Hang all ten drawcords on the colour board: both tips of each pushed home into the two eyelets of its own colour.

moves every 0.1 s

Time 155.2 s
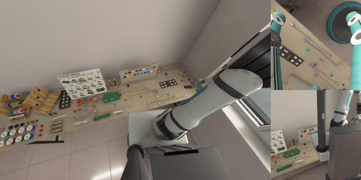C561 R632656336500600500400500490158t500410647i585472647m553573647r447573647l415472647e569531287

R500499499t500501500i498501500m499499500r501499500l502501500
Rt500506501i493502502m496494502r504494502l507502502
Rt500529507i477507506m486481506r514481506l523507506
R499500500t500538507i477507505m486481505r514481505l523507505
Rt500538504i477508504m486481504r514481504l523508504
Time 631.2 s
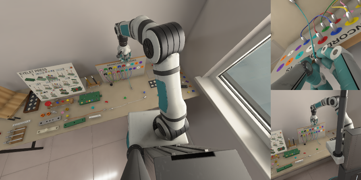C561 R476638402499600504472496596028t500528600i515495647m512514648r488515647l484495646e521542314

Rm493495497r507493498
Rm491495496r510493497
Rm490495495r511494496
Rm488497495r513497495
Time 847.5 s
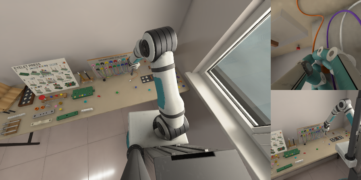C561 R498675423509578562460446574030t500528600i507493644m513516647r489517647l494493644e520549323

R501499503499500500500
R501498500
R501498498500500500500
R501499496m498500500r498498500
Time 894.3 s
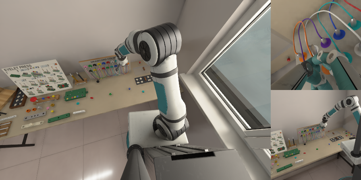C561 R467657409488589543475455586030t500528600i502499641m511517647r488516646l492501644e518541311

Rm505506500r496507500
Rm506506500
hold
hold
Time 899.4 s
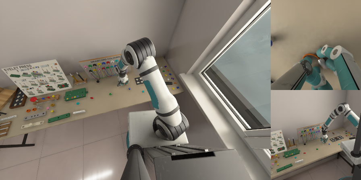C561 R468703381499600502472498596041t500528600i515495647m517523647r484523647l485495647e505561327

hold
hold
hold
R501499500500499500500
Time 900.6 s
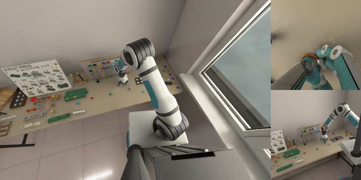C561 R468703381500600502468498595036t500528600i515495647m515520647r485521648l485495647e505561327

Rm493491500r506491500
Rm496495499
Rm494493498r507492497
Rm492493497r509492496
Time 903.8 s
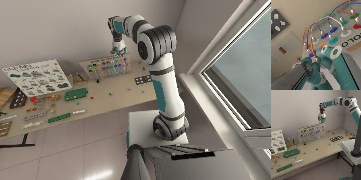C561 R466632409497599510472489596026t500528600i515495647m511514647r490513646l485495647e517545316

hold
hold
hold
hold
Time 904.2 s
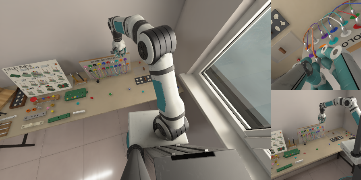C561 R466632409497599510472489596026t500528600i515495647m511514647r490513646l485495647e517545316

R499501508498500500500
R496503518496500499500
R495507521495500499500
R496510517496500499500
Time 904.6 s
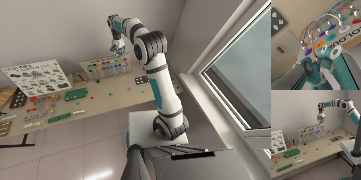C561 R464635416499600504472496596026t500528600i515495647m511514647r490513646l485495647e514553324

R498510510
R500508503
R501504499
hold
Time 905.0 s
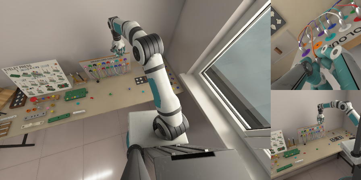C561 R464638418499600503472496596026t500528600i515495647m511514647r490513646l485495647e512557327

hold
hold
Rm500501500r499502500
Rm506509500r494508499
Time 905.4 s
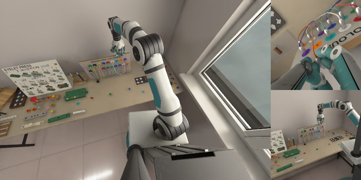C561 R464638418499600504472496596027t500528600i515495647m512515647r488514646l485495647e512557327

Rm506508499
Rm505508499r495508499
Rm502503500r497506501
Rm500500501r499502501
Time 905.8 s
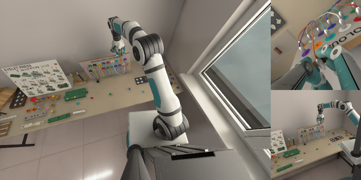C561 R464638418499600504472496596040t500528600i515495647m517523646r483523645l485495647e512557327

Rm499499500r501500501
Rr501499501
Rm499499500
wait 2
R501499498503502501500
R501500498506503502500
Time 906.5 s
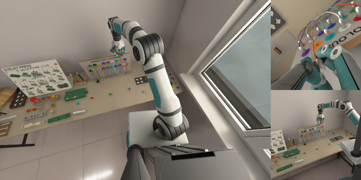C561 R464638418499600505474495596038t500528600i515495647m516521647r484522647l485495647e513556326

R502500497508503502500
R501500497510504502500
R500501496510505503500
R501501497510505502500
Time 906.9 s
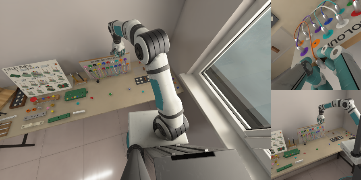C561 R463639418496598519480481596038t500528600i515495647m516521647r484522647l485495647e515549320

R501501498509504502500
R501501498508503501500
hold
hold
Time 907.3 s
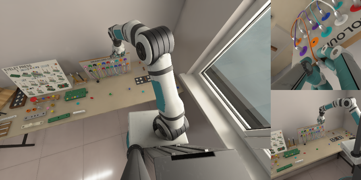C561 R463640418495595529485470594038t500528600i515495647m516521647r484522647l485495647e515546316

hold
hold
Ri490503499m496495500r504495500l511503498
Ri484505493l515505493
Ri483505491l516505492
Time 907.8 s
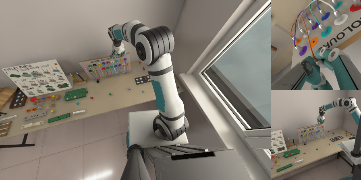C561 R463640418495595529485470594034t500528600i509497646m514519647r486519647l492497645e515546316

Rm496494499
Ri490502493m495493498r503497499l518504487
Rm494492496r504495498l519503486
Rm493492495r505494498
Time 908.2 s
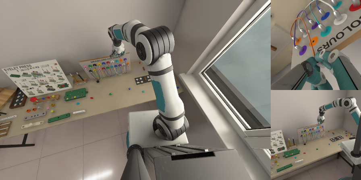C561 R463640418495595530485470594030t500528600i508499645m512516647r487517647l493499644e516546316

Rm493494495r506494498
Rm493496495
Rm493498495r507497497
hold
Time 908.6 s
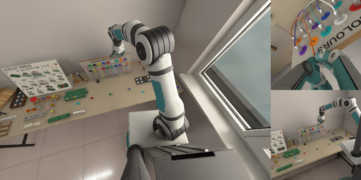C561 R463640418495595530485470594028t500528600i509499645m512514646r488515647l493499644e515546316

hold
hold
R502494495501500501500
R503490490503499501500
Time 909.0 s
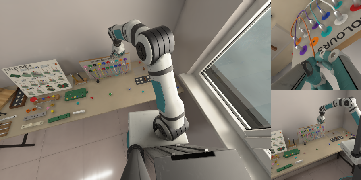C561 R464639417495595530485470594028t500528600i509499644m512515645r488516647l493499644e516545315

R507490480506496501500m500503503r500501500
R510496471508493502500m499504504r500502499
R511506470509493502500m497504504r501502499
R509516475508494502500m496503502r502502498
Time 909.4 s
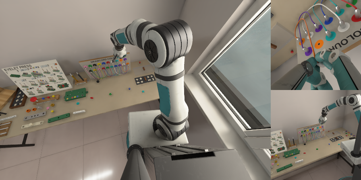C561 R467638407490591540478459588032t500528600i509500644m513518649r487517647l494500643e521536305

R505527487505496501500m496501500r504501498
R502533498m496498497r505500499
R500534503
R500529504
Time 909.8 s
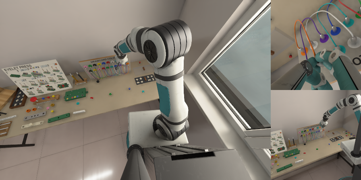C561 R467652405488589543475455586032t500528600i509500644m512519649r488518646l494500643e520538306

R499519506500500501500
R498509509
R500502506
R501499502
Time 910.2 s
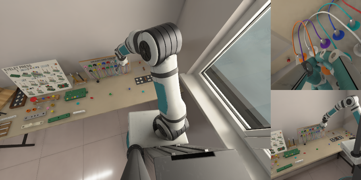C561 R466658408487589543475455586032t500528600i509500644m512519648r488518646l494500643e518541311

hold
hold
hold
hold
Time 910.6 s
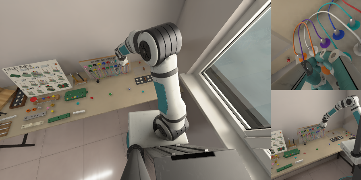C561 R466657408487589543476455586032t500528600i509500644m512519648r488518646l494500643e518541311

hold
hold
hold
hold
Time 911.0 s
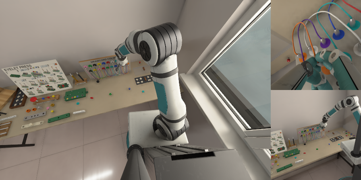C561 R466657408487589543476455586032t500528600i509500644m512519648r488518646l494500643e518541311

hold
hold
R501500500504500500500
R501500500507500501500
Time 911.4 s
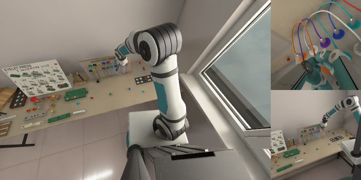C561 R467658409487588545475453585032t500528600i509500644m512519648r488518646l494500643e518541311

R501500500508500502500
R500499500508500502500
R500499500508500502500
R500500500507500502500
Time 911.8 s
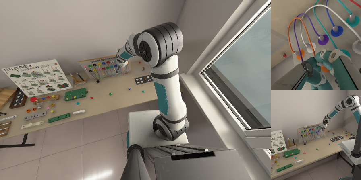C561 R466658409485582555477443579032t500528600i509500644m512518648r488518646l494500643e518540309

R499500501505500502500
R500500502
R500499502
R500498502
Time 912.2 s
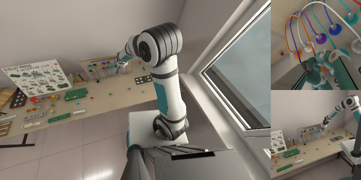C561 R466658411483579559478439576032t500528600i509500644m512518648r488518646l494500643e517540310

R500498502
R501498503
R501497504
R501496504
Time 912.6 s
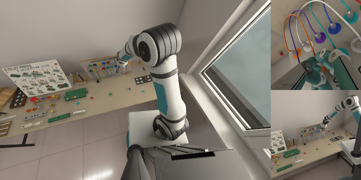C561 R465658412484579559478439576031t500528600i509499644m512518648r489517646l494499643e517541310

R501496505499500500500
R500496505498500500500
R500497505497500499500m500498498r498498501
R499498506497500499500r497498502
